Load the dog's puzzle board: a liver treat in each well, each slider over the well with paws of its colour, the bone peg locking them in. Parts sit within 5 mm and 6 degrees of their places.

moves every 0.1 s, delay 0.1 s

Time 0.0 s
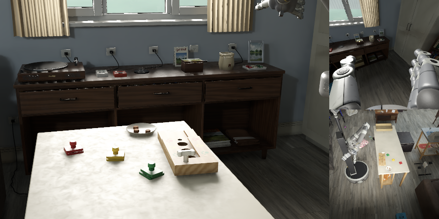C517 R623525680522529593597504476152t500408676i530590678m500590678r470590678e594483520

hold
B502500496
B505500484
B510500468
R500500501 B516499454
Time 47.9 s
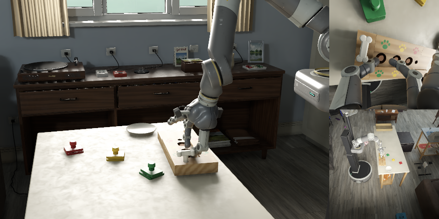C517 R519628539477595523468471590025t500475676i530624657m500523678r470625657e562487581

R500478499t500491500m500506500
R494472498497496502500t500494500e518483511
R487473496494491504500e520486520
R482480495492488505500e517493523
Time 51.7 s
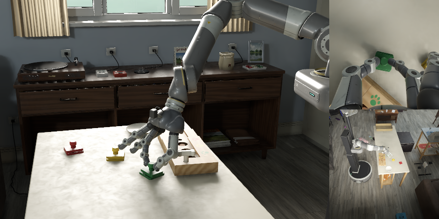C517 R488633523464587466425495566020t500477676i530615665m500520678r470613666e561515611

hold
R500498500i500496502
R501489501500501500500i500497502r500498501
R502478504500502500500
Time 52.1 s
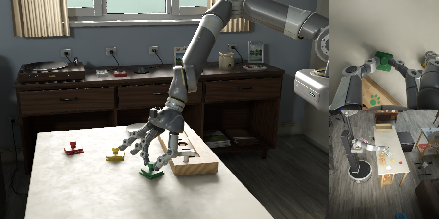C517 R488633523464587466425495566020t500477676i530611668m500520678r470609669e561515611

R506472515500504500500i500498501e517476508
R510471528500506500500e526473515
R514476539500508500500e531473518
R517485545500509500500e533477519
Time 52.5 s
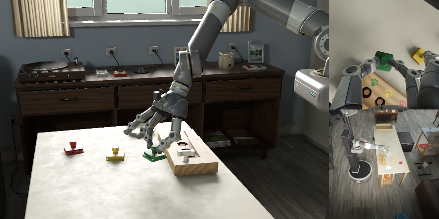C517 R492619535460586469432494573020t500477676i530608669m500520678r470607670e572501616

R517492547500511500500e533482519
R517497549500512499500e532486518
R518500549500512499500e532490518
R518502549500511500500e531493518
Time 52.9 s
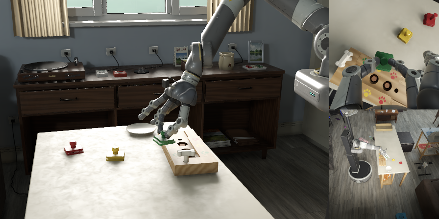C517 R500617556455586477446495584020t500477676i530608669m500520678r470608670e587495625

R517504548500511500500e530497518
R517506548500511500500e530500518
R517508547500509500500e529502516
R516508543501508499500e526503514
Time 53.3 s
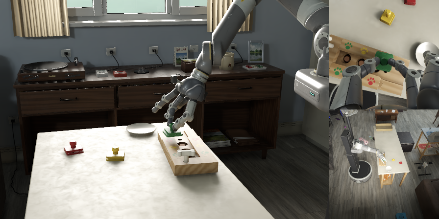C517 R507619575452586483459495591020t500477676i530608669m500520678r470608670e597494631

R512508535501506499500
R508507525500503500500
R504504513500502500500
hold
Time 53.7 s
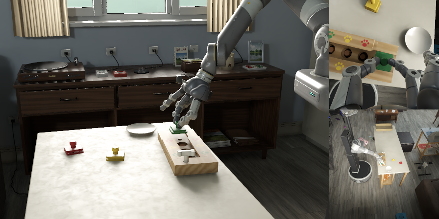C517 R512622589451586487466495594020t500477676i530608669m500520678r470608670e607496636

hold
hold
R500504499500499500500
R500508498500498500500
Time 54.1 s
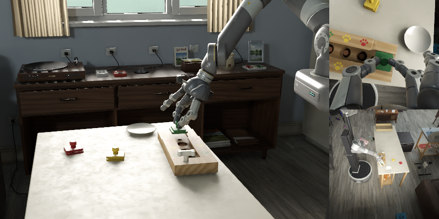C517 R512623589452587487466495594020t500477676i530608669m500520678r470608670e607497637

R499510498
R500509498
R501506495
R501503492
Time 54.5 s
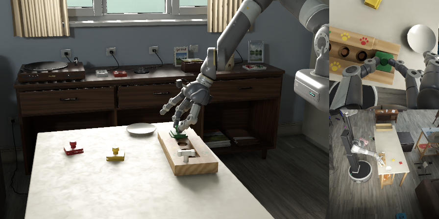C517 R512627588452587486465495593020t500477676i530608669m500520678r470608670e606501639

R502501489
R503500486e498509504
R504500482
R504500477
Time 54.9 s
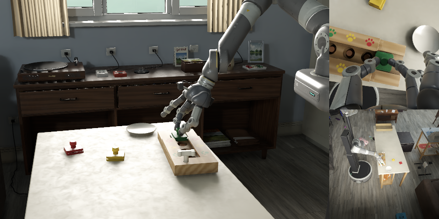C517 R513627582452587486465495593020t500477676i530608669m500520678r470608670e604504640

R505500470
R506500464e484513499
R507500462e481514497
R507500461e477511493
